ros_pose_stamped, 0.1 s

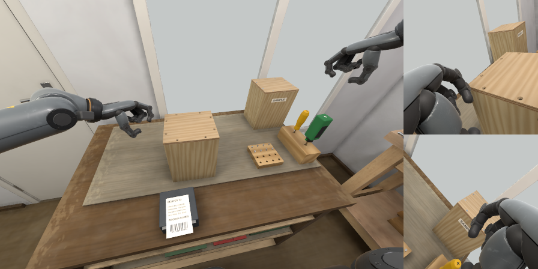R 521 -501 387, 3 -1 -100, 95 31 3, 20, tips 17 21 108, 26 71 109, 6 44 75, -13 40 67. L 538 126 253, -2 -46 -89, -82 52 -25, 20, tips 17 -21 108, 26 -72 109, 6 -44 75, -13 -40 67. Base. Head -8 43. Camera 132 -12 574, 73 -10 -68, -14 -99 0
right_pose: {position: {x: 0.5213, y: -0.5008, z: 0.3866}, orientation: {x: 0.589, y: 0.808, z: 0.003, w: 0.017}}
right_gripper: {position: 0.0203}
right_thumb: {thumb_x: 0.0172, thumb_y: 0.0209, thumb_z: 0.1080}
right_index: {index_x: 0.0262, index_y: 0.0714, index_z: 0.1091}
right_middle: {middle_x: 0.0056, middle_y: 0.0440, middle_z: 0.0750}
right_ring: {ring_x: -0.0131, ring_y: 0.0403, ring_z: 0.0667}
left_pose: {position: {x: 0.5385, y: 0.1257, z: 0.2533}, orientation: {x: 0.444, y: -0.864, z: 0.205, w: 0.118}}
left_gripper: {position: 0.0202}
left_thumb: {thumb_x: 0.0172, thumb_y: -0.0211, thumb_z: 0.1079}
left_index: {index_x: 0.0262, index_y: -0.0717, index_z: 0.1091}
left_middle: {middle_x: 0.0056, middle_y: -0.0439, middle_z: 0.0753}
left_ring: {ring_x: -0.0131, ring_y: -0.0400, ring_z: 0.0666}
base: {forward: 0.0000, left: 0.0000, turn_left: 0.000}
head: {pan: -0.137, tilt: 0.749}

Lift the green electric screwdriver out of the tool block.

right_pose: {position: {x: 0.5203, y: -0.5155, z: 0.3361}, orientation: {x: 0.602, y: 0.798, z: -0.003, w: 0.015}}
right_gripper: {position: 0.0204}
right_thumb: {thumb_x: 0.0171, thumb_y: 0.0207, thumb_z: 0.1081}
right_index: {index_x: 0.0264, index_y: 0.0712, index_z: 0.1092}
right_middle: {middle_x: 0.0056, middle_y: 0.0442, middle_z: 0.0751}
right_ring: {ring_x: -0.0131, ring_y: 0.0402, ring_z: 0.0671}
left_pose: {position: {x: 0.5390, y: 0.1262, z: 0.2535}, orientation: {x: 0.444, y: -0.864, z: 0.205, w: 0.118}}
left_thumb: {thumb_x: 0.0171, thumb_y: -0.0212, thumb_z: 0.1079}
left_index: {index_x: 0.0261, index_y: -0.0715, index_z: 0.1094}
left_middle: {middle_x: 0.0056, middle_y: -0.0440, middle_z: 0.0754}
left_ring: {ring_x: -0.0130, ring_y: -0.0399, ring_z: 0.0663}
